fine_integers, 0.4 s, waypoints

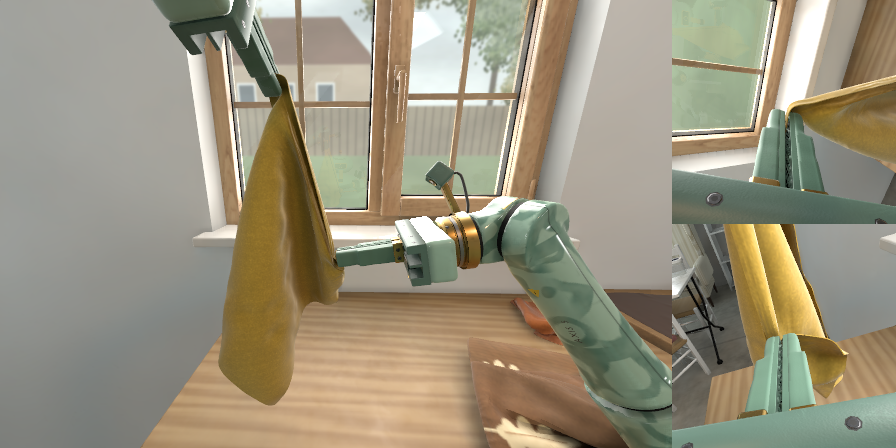R 562 4 1062, 9 97 -21, 100 -9 1, 1. L 559 92 1272, 86 -10 -50, -50 0 -87, 2. Base. Head 3 14. Camera 281 5 1179, 97 5 -25, 5 -100 0
56225,444,106152,-14326,-13130,-11693,112,55861,9214,127158,-15556,16581,-10054,168,0,0,0,488,2511

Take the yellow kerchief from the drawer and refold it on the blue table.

56318,258,106034,-14434,-13222,-11694,0,55819,8915,126722,-15536,16611,-10078,0,26,-1,5,461,2543
